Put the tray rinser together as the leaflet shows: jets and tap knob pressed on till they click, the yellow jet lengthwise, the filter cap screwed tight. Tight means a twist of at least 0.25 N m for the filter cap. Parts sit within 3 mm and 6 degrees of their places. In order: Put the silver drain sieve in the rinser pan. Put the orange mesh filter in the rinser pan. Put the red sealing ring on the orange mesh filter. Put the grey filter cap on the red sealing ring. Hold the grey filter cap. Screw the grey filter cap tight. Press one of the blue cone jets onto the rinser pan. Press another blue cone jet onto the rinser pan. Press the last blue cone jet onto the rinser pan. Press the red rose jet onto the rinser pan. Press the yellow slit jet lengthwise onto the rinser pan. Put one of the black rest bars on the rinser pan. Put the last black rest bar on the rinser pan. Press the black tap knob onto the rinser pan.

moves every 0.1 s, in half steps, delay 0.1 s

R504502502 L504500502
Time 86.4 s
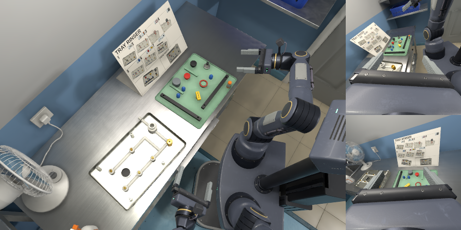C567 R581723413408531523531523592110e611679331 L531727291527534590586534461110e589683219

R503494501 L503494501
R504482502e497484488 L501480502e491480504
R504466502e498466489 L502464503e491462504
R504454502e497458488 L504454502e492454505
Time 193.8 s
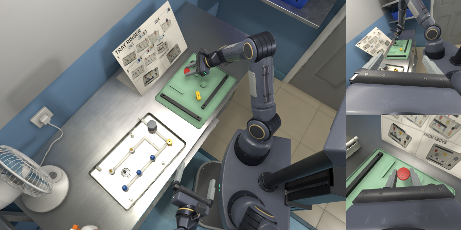C567 R528782437424565498497499600034e590680397 L531711291527533590586534461110e589668219

R449450424498478501500
R444468417498478501500
R439480413500478500500
R442490414500480500500
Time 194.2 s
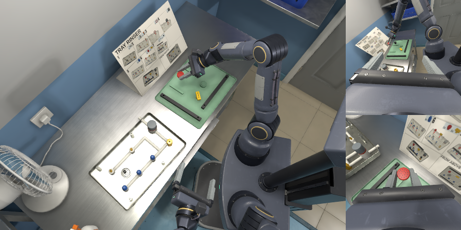C567 R517770421426565485481500598034e594674389 L531711291527534590586534461110e589668219

R440496410498482501500
R441500412498484501500
R441502412500482500500
R442502409500482500500
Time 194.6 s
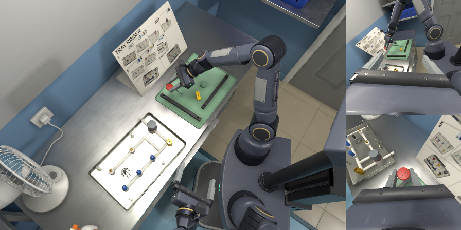C567 R504769401428565475467500595034e591673386 L531711291527534590586534461110e589668219

R442500414500484500500
R442500414500484500500
R442500414498482501500
R444500412498482501500
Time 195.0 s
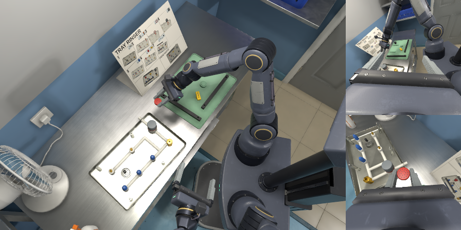C567 R490769381433566466455500589034e583674384 L531711291527534590586534461110e589668219

R442500414501484502500
R441498412501484502500
R444498412498482501500e435520461
R445500414498482501500
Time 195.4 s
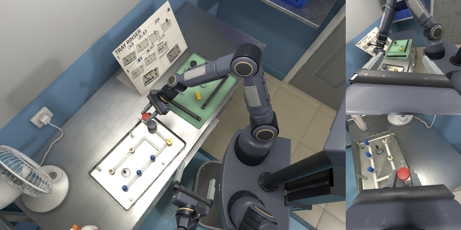C567 R477769361438566458444500583034e572677380 L531711291527534590586534461110e589668219

R442500414500484500500
R443500415500484500500
R444500412498482501500
R445500414499484503500
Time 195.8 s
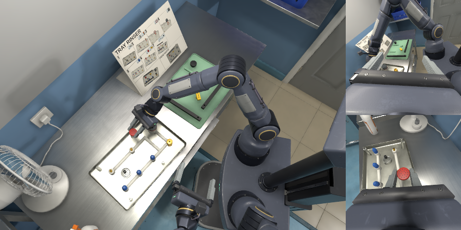C567 R463769342444566449433500574034e560682370 L531711291527534590586534461110e589668219

R442500414501484502500
R444504417500484500500
R448512419498484501500
R451522424498486501500
